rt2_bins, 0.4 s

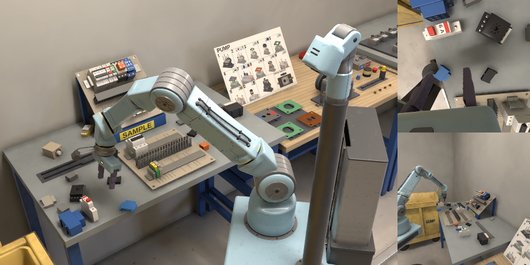R 619 -36 107, 18 18 -97, 77 -64 2, 59. Base. Camera 62 1122 1089, 16 -82 -55, -98 -17 -3

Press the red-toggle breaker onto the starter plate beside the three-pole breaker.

0 158 167 121 100 155 130 47 128 128 128
